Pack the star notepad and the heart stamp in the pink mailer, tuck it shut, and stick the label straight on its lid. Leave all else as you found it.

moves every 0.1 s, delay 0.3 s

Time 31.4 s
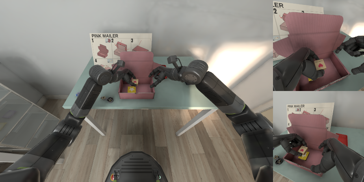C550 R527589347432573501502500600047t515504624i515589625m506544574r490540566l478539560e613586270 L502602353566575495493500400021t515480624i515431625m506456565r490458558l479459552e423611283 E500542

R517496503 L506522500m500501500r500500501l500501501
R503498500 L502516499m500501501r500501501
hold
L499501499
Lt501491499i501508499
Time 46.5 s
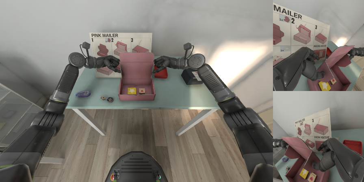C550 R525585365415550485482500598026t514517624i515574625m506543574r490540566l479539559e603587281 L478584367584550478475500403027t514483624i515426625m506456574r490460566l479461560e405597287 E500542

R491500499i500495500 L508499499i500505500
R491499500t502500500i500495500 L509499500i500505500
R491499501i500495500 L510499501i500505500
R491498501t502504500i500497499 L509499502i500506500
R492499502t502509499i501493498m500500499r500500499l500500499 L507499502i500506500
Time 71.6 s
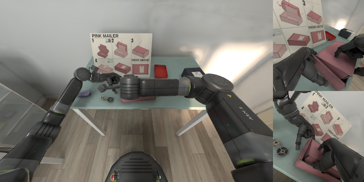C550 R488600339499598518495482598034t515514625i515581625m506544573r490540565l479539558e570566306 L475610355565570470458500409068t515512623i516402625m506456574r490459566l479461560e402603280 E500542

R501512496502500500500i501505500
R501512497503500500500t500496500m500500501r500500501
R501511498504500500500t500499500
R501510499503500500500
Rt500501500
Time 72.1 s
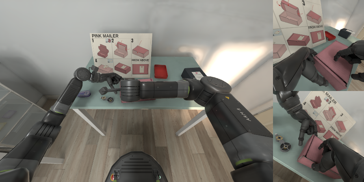C550 R489605336499599517495483598041t515508624i515586625m506544573r490540565l478539559e570569306 L475610354564570470458500409068t515512623i515403626m506456574r490459566l479461560e402603280 E500542

Ri501499501
Li501503501
Ri502498501
Ri502498501
Ri502497501 Li501503500
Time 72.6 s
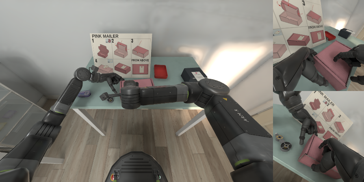C550 R488606336498597523496477597042t515509624i514589625m506544574r490540566l478539559e570570306 L475610355565570470458500409068t515512623i515403626m506456574r490459566l479461560e402603281 E500542

Li501502500
Ri502496501
hold
hold
Ri503496501
Ri503495501 Li501503501
Li500504501
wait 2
Ri502495500
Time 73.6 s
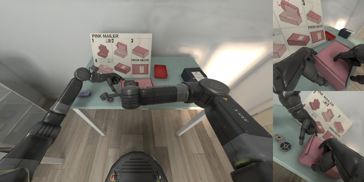C550 R489606337498597524496476597042t515509624i515587625m506544574r490540566l478539559e570570306 L475610355564570470458500409068t515512623i515402626m506456574r490459566l479461560e402603281 E500542

hold
Ri502494500 Li501504501
hold
hold
Ri502494501
hold
hold
Ri502493501
hold
hold
hold
hold
Ri502493500
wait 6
Ri502492501
Li501503501
hold
hold
hold
hold
Ri502492500 Li501502500
hold
hold
Li500501500
Li500502501
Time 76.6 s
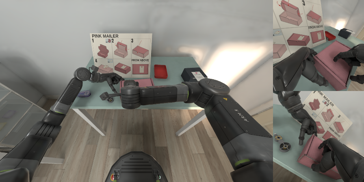C550 R489606337498597524496476597041t515509624i515586625m506544574r490540566l478539559e570570306 L475610355564570470458500409068t515512623i516402626m506456574r490459566l479461560e402603281 E500542

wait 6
Li501501500
Li500501500
Li500500499
hold
hold
Li501501501
Li501503501m499501500
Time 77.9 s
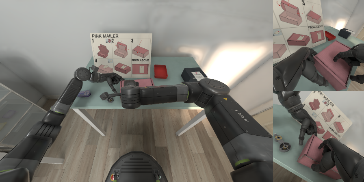C550 R489606337498597524496476597041t515509624i515586625m506544574r490540566l478539559e570570306 L475610355564570470458500409069t515512623i515402625m506456574r490459566l479461560e402603281 E500542

hold
Li500504501
hold
Ri501492501 Li500504501
Li500504501
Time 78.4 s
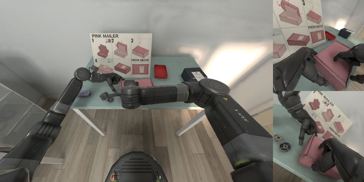C550 R489606337498597524496476597041t515509624i515586625m506544574r490540566l478539559e570570306 L475610355565570470458500409068t515512623i516403626m506457574r490459566l479461560e402603281 E500542

Lm501500500
Li500504501
hold
hold
Ri502491500
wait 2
R503491495t500503500i501494500e501492502 L495494501
R508476492498500499500t500508500i501491500e504485503 L489487502500501501500i500503500
R524469495502500500500t500511500i499489500e521484499 L484479503502502502500i500496499
R541476498505500500500t500510500i499488500e539488492 L485477502504505503500i500490498
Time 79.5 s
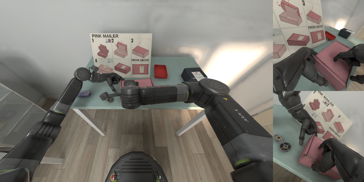C550 R489606336498597523496477597041t515509624i515586625m506544574r490540566l478539559e570569306 L475610355564570470458500409067t515512623i515403626m507457574r490459566l479461560e402602281 E500542

R552485502508500500500t500509500i500489500e552493484 L489481501506508505500i500490498
R554491504509500501500t500509500i500494500e556496478 L494486500508510506500i500494498
R554494505509500501500t500501500i500495499e556498473 L498490499508511506500
R554495505509500500500t501511497i502486496m500500498r500501498l501500499e556498467 L499493498508511507500
R555495505509500500500t500503500i500499500m500500501r500501500l500500501e555497460 L500493498509511507500
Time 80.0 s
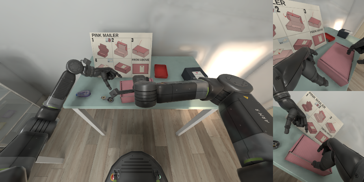C550 R506595335498595531496469595018t515522624i515568626m506543574r490540566l478539559e590564299 L467601356558576470450504413071t515512623i515396624m507457574r490459566l479461560e399596284 E500542

R555495504509500501500t501507499i501495499m501500500r500500499l501500500e553497454 L500493498509511507500
R554496504509500501500t500497501i499507502m500500502r500500501l500500501e549497450 L500494497508511507500
R554496505510500501500t500498501i499504501e545496445 L500494498508511507500
R554497506510500501500 L500494497509511507500
R553499505510500501500 L500494497509510507500
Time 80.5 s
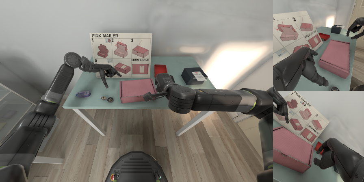C550 R534592337498589546496454589006t516531624i516561624m507543574r490540565l479539559e617562277 L466597355543586473434509426069t515512623i516399625m507457574r490459566l479461560e400591288 E500542

R554500506511500501500 L500494497508510507500
R553502507512500501500 L500494497508511507500
R554504508513500501500 L500495497508511507500
R552506508514500501500 L500495497509511506500
R553509508514500501500 L499495497508511506500
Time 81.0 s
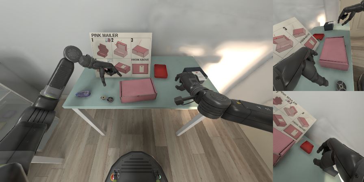C550 R562591341497579562496438579011t515528625i515565625m506543575r490540566l479539560e632559247 L465595355527594480419510442069t515512623i516399625m507457574r490459566l479461560e400587291 E500542

R551511508515500501500 L499494497508511507500
R551514509516500501500 L499494497509511507500
R549515509516500501500 L500495497509511507500
R545514509515499501500 L499495497507510506500
R537511507513499501500 L499495497506508505500
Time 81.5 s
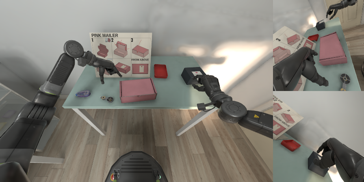C550 R590595345496561579497421561011t515528625i515565625m506543575r490540566l479539560e635556233 L465593354512599491408508461069t515512623i516399625m507457574r490459566l479461560e401584294 E500542

R522506504 L499497498504505503500
R507500501503500500500
hold
hold
hold
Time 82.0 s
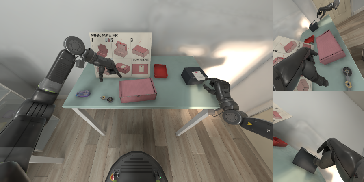C550 R608601349495544589498410544011t515528625i515565625m506543575r490540566l479539560e634559234 L464591354503600501403503474069t515512623i516399625m507457574r490459566l479461560e401582295 E500542

R499499499
hold
R497498498 L498499498
hold
hold
hold
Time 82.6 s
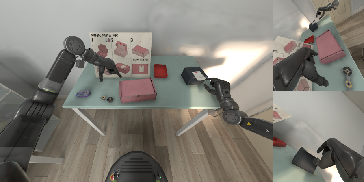C550 R608601349495544590497410544011t515528625i515565625m506543575r490540566l479539560e634559235 L464591353503600501403503474069t515512623i516399625m507457574r490459566l479461560e401582295 E500542

hold
Lt501499501i500495498
Lt520487503i501488496m499500508r500500501
Lt550458496i504477489m498486534r500499520l500501507
Lt558429477i509465479m497441550r496469550l496490532
Lt533412458i509470478m498398523r493417543l487454543
Lt496423456i507481484m500410496r492399509l480422521
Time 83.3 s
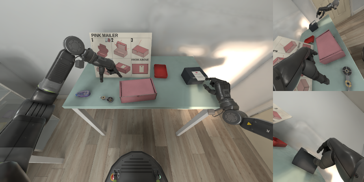C550 R608601349495544590497410544011t515528625i515565625m506543575r490540566l479539560e634559235 L464591353503600501403503474061t538499625i517389622m506456587r490460571l479461561e401582295 E500542

Lt480453472i503492492r497432486l484431497
Lt480479488i502495495l492463484
Lt489493498i501496495m500492492r500492491l501490492
R499499501 Lt495497499i500498498r500494494l501494494
R498501510 Lr500496496l501495495
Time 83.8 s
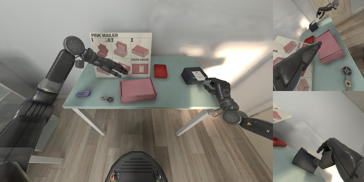C550 R608601349495544590497410544011t515528625i515565625m506543575r490540566l479539560e634559235 L464591353503600501403503474027t561399576i526361603m504352608r483362604l459383592e401582295 E500542

R498503518e496508519 Li500496495r500498499
R498505523500501500500 Lt499499500
R498503521
R499503512 Li500501500
Lt498499500
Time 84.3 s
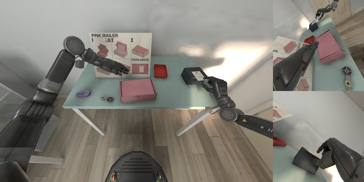C550 R608602356495544590498410544011t515528625i515565625m506543575r490540566l479539560e633562240 L464591354503600501403503474029t556396575i526359600m504347602r482355598l460377585e401582295 E500542

Lt501500500i500501500
R499498498 Li501495494
Rt500502500i500499500
Rt500506500i500495500
Rt500506500
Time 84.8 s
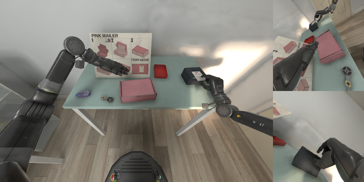C550 R608603359496544590498410544011t515528625i515565625m506543575r490540566l479539560e632563243 L464591353503600501403503474027t556396575i526362603m504347602r482355598l460377585e401582295 E500542

Rt500506500i501494500 Li500501500
Rt500505500i501494500 L499499499
Rt500505500i501494500 Li500497496
Rt499505500i500494500
Rt499506500
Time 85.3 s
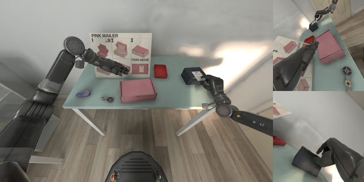C550 R608603359496544590498410544001t515535625i516559626m506543575r490540566l479539560e632563243 L464591353503600501403503474027t556396574i526362603m504347602r482355598l460377585e401582295 E500542

Rt500502499i500497499
Rt501505498i501494498m500500498r500500498l500500499
Rm500500497r500500497l500500497
Rt500503499m500500497
Rm500500497r500500497
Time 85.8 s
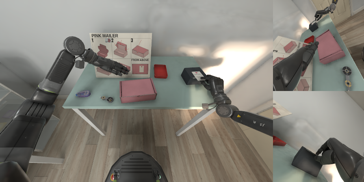C550 R608603359496544590498410544000t515540624i516556626m506543574r490540566l479539559e632563243 L464591354503600501403503474028t556396574i526359601m504347602r482355598l460377585e401582295 E500542

Rm500500497l501501498
R499496499m500500497r500501498
R499485497
R499473494
R499467492t501504499
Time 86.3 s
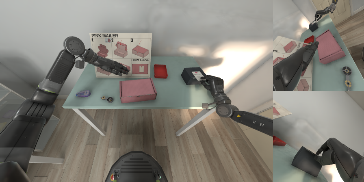C550 R608603359496544590498410544000t515540624i516555626m506544569r490541562l479540556e633563243 L464591353503600501403503474028t556396574i526359601m504347602r482355598l460377585e401582295 E500542

R495467491t500504499
R483473492
R469480492501500501500
R455489492
R447495491501499501500
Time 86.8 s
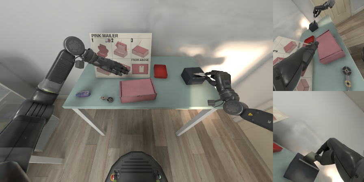C550 R605589356496544590498410544000t515541624i516553625m506544568r490541561l479540555e634558236 L464591354503600501403504474028t556396574i526359601m504347602r482355598l460377585e401582295 E500542

R444497491501499501500
R444497491502499501500e493512526
R444497491
R444497491501500501500
R444498491501500502500
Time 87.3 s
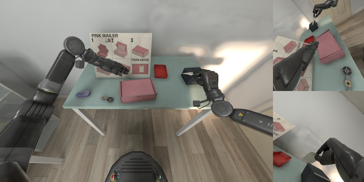C550 R579586352494542590499409542000t515541624i516553625m506544568r490541561l479540555e632562244 L464591353503600501403503474028t556396574i526359601m504347602r482355598l460377585e401582295 E500542

R444498491
R445497491501499501500e476522538
R444497490501499501500e471522540
R444497491502499501500e466523540
R444498491e461525538
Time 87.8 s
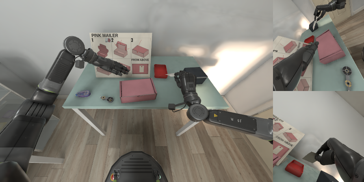C550 R550586348493541591501409541000t515541624i516553625m506544568r490541561l479540555e624573262 L464591353503600501403503474028t556396574i526359601m504347602r482355598l460377585e401582295 E500542

R445498491501499501500e457525535
R446498490e453523532
R448500491501500501500e452521528
R452504492501500501500e454520522
R468514494501499501500e469517510
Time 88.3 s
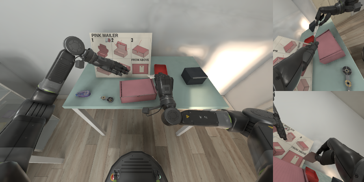C550 R522585345491539592502408539000t515541624i516553625m506544568r490541561l479540555e604585281 L464591353503600501403503474028t556396574i526359601m504347602r482355598l460377585e401582294 E500542

R484520496e484514501
R496514498e495508498
Re499502499
R501500499t501504499
hold
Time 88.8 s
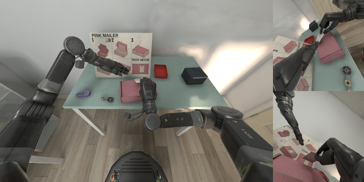C550 R507591343491537592503407538000t515541624i516553625m506544568r490541561l479540555e590593287 L464591353503600501403504474028t556396574i526359601m504347602r482355598l460377585e401582294 E500542

hold
hold
R501498500
R502498500
hold
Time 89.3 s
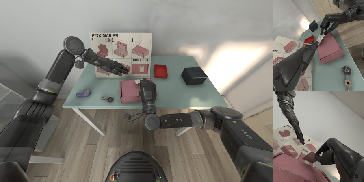C550 R507592343490538592503408538000t515541624i516553626m506544568r490541561l479540555e591593287 L464591353504600501403504474028t556396574i526359601m504347602r482355598l460377585e401582294 E500542

hold
R501500499500501500500
R501505498500502502500
R500510497500503504500
R500511497
R500509498
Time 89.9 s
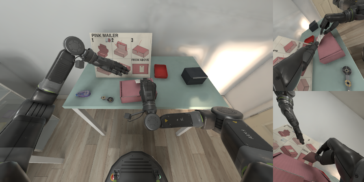C550 R508592343491538592503408538000t515541624i516553626m506544568r490541561l479540555e590594287 L464591353503600501403504474028t556396574i526359601m504347602r482355598l460377585e401582294 E500542

hold
R500501499
hold
hold
hold
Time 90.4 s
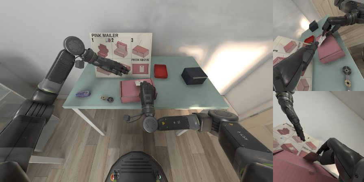C550 R508596343492537592507408538000t515541624i516553626m506544568r490541561l479540555e589597285 L464591353503600501403504474028t556396574i526359601m504347602r482355598l460377585e401582294 E500542

R501500499 L511511498502500494500
L522523497504499488500
R501501499 L529532495505499483500
R500501499 L531533495505499482500
R500502499 L531534495505500483500
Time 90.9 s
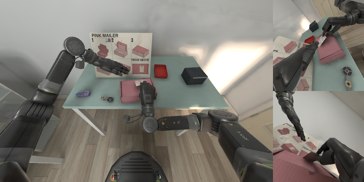C550 R508597343492537592507408538000t515541624i516553626m506544568r490541561l479540555e589597285 L467595353509600502404509474028t556396574i526359601m504347602r482355598l460377585e402587292 E500542

R500501499 L528533496505500485500
R501501499 L522530497504499490500
R500501499 L515526498502499495500
R500501499 L508520498
R500501499 L503516499
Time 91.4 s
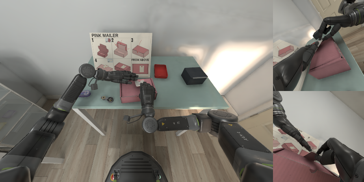C550 R508598343492537592507408538000t515541624i516553626m506544568r490541561l479540555e589597285 L483611351537592510411538475028t556396574i526359601m504347602r482355598l460377585e406605281 E500542

L501514499
R501501500 L500514499i501498497
Re499497502 L500512498i502499498r500501501
Li502501500r500502501
R500499501 Li502504503
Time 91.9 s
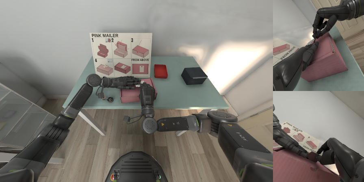C550 R508598343492537592507408538000t515541624i516553626m506544568r490541561l479540555e589598285 L486620351541591512413542475031t556396574i526356597m504345600r482354597l460377585e408609279 E500542

Lt499500500i502504503m500503503
Li502504503m500503504
Rt501501499i500498499 Li502504503m500504505r501504505
Rt501500500i500499500 Li502504503m500505506
Rt500499500i500501500 Lt499500500i503502499m500504504r501504506
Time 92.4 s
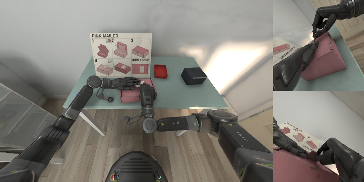C550 R508599343492537592507408538000t515542624i516554626m506544568r490541561l479540555e589597286 L486621352542590512414544475031t555396574i526355595m504344599r482354595l460377585e408609278 E500542

Rt500498500i500502500 Li502503501m500504505r501503504
Rt500497500i500502499 L500507498t501500500i502501499m500506506
Rt500496500i499503500 Li502501498
Rt500490500i499508500m500500502r500500502l500500501 Li501501499r501504505
Rt501485500i499511500r500499503l500500502 Lm500506507r501505506
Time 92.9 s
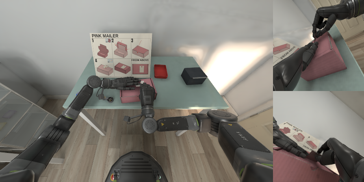C550 R508599343492537592507408538000t515540624i516555626m506544568r490541561l479540555e589597286 L486621352542590512414544475031t553396574i528356594m505344599r482353595l460377585e408609278 E500542

Rt501485500m500500502 Li500500502
Rt501489500m500500502r500500502l500500502 Li499500502
Rt502493500m500500502r500500502 Li499501503m500507508
Rm500500502l500499501 Lm500508509
Rt502497500m500500502l500499501 Li499501502r501506506
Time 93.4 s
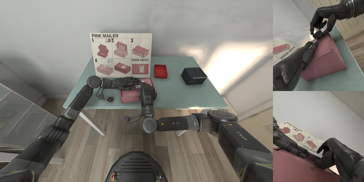C550 R508599343492537592507408538015t514525624i515566625m506544571r490540564l479540557e589597286 L486621352542590513414544475031t555396574i529356593m504344599r482353595l460377585e408609278 E500542

Rt502498501m500500502 Li499501503m500509510
L500501498i498502503r502506507
Rt502499501l500500501 L500492498t500500501m500509510r502506507
Rt502499501 L500489494i499502503m500509509r502506507
L501495489i500500501r502504504
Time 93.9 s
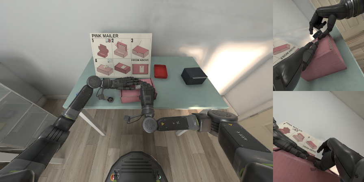C550 R508599343492537592507408538016t514524624i515567625m506543574r490540566l478539559e589597286 L486621352542590513414544475031t555396574i527355595m504345600r482354596l460377585e408609278 E500542

Rt502500501 L501505487i500499500m501505505r501503503
L501515492m501502503r500498498
Rt502501500 L500517496m502503503r500499499
Li501499498m502504504r501500499
R500499498 L501509498i501500500m503504505r501502502
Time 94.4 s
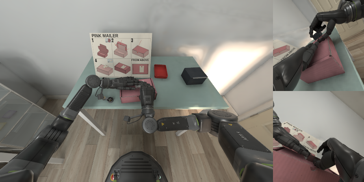C550 R508599343492537592507408538016t515525625i515567625m506543574r490540566l478539560e589597285 L486619348541591512413542475028t555396575i526356597m503350605r483358601l460377585e406609277 E500542

R501499493t502501500 Lt500500499i501501501m503507507
R502499489 Li501501500m503506507
R502499488t502502499 Li500501501m502506506
R502498486 Lt499500500i499501500m500507508r499504505
R504498483t501503499 Lt502500500i498502501m498507508r498504505
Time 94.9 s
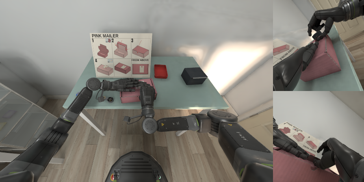C550 R508599342492537592507408538015t515525625i515567625m506543574r490540566l478539560e589598285 L487621348542590513414544475031t555396574i528355595m505345600r483354595l460377585e407610276 E500542

R506497477t500504499 Lt500499500i498501500m497508508
R509497473e507502494 Li497502501r497505505
R508497479t498501500 Lt499500501i498501500m496508508
R504498491t498500500 Lt501501501i498502501m495509509r498505505
Rt499499500 Li498500498
